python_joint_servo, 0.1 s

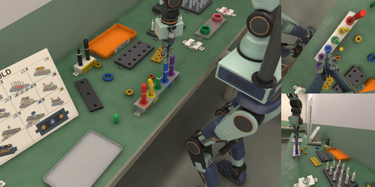R joints -5 17 41 130 -17 39 -92, 292 238 154, 0 0 -100, 49 87 0, 0. Torso joints 373. Base. Camera -387 1126 1051, 48 -52 -70, -73 -68 1
arm.servo_j([-0.084, 0.289, 0.718, 2.263, -0.299, 0.678, -1.610])
arm.gripper.move(0.000)
torso.move(0.373)
base.move(0.000, 0.000, 0.000)

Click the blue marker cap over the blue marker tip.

arm.servo_j([-0.113, 0.327, 0.692, 2.267, -0.343, 0.647, -1.571])
